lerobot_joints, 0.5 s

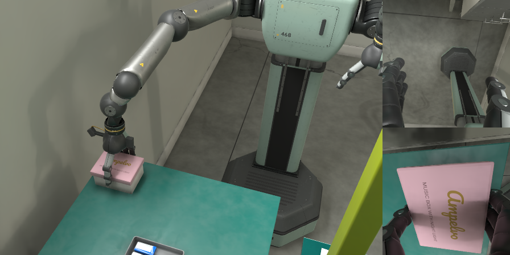R joints 99 30 -130 35 -63 32 -77, 723 -461 47, 17 0 -99, -99 -1 -17, 99, tips 0 -61 145, 23 56 146, 0 56 147, -23 56 146. L joints 156 41 -124 122 -77 46 -108, 408 219 300, 0 0 -100, 0 -100 0, 126, tips 0 76 145, 23 -74 147, 0 -74 147, -23 -74 147. Torso joints 741. Camera 1443 33 991, -70 -24 -67, -32 95 0
{"right_j1.pos": 98.6, "right_j2.pos": 29.7, "right_j3.pos": -130.1, "right_j4.pos": 34.8, "right_j5.pos": -62.9, "right_j6.pos": 31.6, "right_j7.pos": -77.4, "right_grip.pos": 78, "right_thumb_x.pos": 0.0, "right_thumb_y.pos": -60.6, "right_thumb_z.pos": 144.6, "right_index_x.pos": 23.0, "right_index_y.pos": 55.9, "right_index_z.pos": 146.3, "right_middle_x.pos": 0.0, "right_middle_y.pos": 56.0, "right_middle_z.pos": 146.6, "right_ring_x.pos": -23.0, "right_ring_y.pos": 55.9, "right_ring_z.pos": 146.4, "left_j1.pos": 155.5, "left_j2.pos": 40.6, "left_j3.pos": -124.2, "left_j4.pos": 122.4, "left_j5.pos": -77.0, "left_j6.pos": 46.1, "left_j7.pos": -107.8, "left_grip.pos": 100, "left_thumb_x.pos": 0.0, "left_thumb_y.pos": 75.7, "left_thumb_z.pos": 144.9, "left_index_x.pos": 23.0, "left_index_y.pos": -74.1, "left_index_z.pos": 146.5, "left_middle_x.pos": 0.0, "left_middle_y.pos": -74.1, "left_middle_z.pos": 146.5, "left_ring_x.pos": -23.0, "left_ring_y.pos": -74.1, "left_ring_z.pos": 146.5, "t1.pos": 740.8}

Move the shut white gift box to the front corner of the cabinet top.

{"right_j1.pos": 98.4, "right_j2.pos": 29.9, "right_j3.pos": -129.9, "right_j4.pos": 35.0, "right_j5.pos": -62.6, "right_j6.pos": 31.4, "right_j7.pos": -77.3, "right_grip.pos": 86, "right_thumb_x.pos": 0.0, "right_thumb_y.pos": -66.0, "right_thumb_z.pos": 144.6, "right_index_x.pos": 23.0, "right_index_y.pos": 62.1, "right_index_z.pos": 146.3, "right_middle_x.pos": 0.0, "right_middle_y.pos": 62.2, "right_middle_z.pos": 146.7, "right_ring_x.pos": -23.0, "right_ring_y.pos": 62.1, "right_ring_z.pos": 146.5, "left_j1.pos": 155.5, "left_j2.pos": 40.5, "left_j3.pos": -124.2, "left_j4.pos": 122.4, "left_j5.pos": -77.0, "left_j6.pos": 46.2, "left_j7.pos": -107.8, "left_grip.pos": 100, "left_thumb_x.pos": 0.0, "left_thumb_y.pos": 75.7, "left_thumb_z.pos": 144.9, "left_index_x.pos": 23.0, "left_index_y.pos": -74.1, "left_index_z.pos": 146.5, "left_middle_x.pos": 0.0, "left_middle_y.pos": -74.1, "left_middle_z.pos": 146.5, "left_ring_x.pos": -23.0, "left_ring_y.pos": -74.1, "left_ring_z.pos": 146.5, "t1.pos": 740.7}
